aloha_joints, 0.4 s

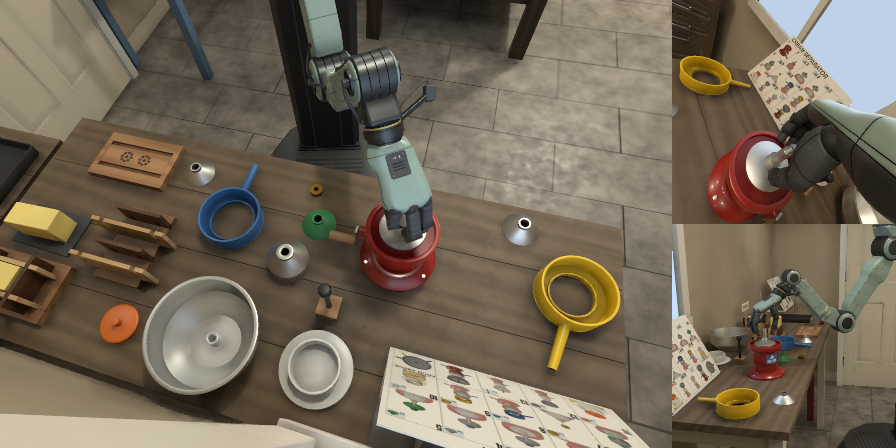R joints -18 29 107 1 -97 -1, 670 214 194, 4 2 -100, 94 33 5, 46, tips 20 23 149, 31 88 150, 8 88 149, -14 49 80. Torso joints 598. Base. Camera 1028 131 847, -46 -6 -88, -2 100 -6
[-0.311, 0.509, 1.873, 0.017, -1.689, -0.014, 0.40, 0.020, 0.023, 0.149, 0.031, 0.088, 0.150, 0.008, 0.088, 0.149, -0.014, 0.049, 0.080, 0.598, 0.000, 0.000, 0.000]

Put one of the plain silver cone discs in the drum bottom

[-0.336, 0.624, 1.899, 0.007, -1.838, -0.001, 0.40, 0.020, 0.024, 0.148, 0.031, 0.088, 0.150, 0.008, 0.088, 0.149, -0.014, 0.049, 0.080, 0.598, 0.000, 0.000, 0.000]
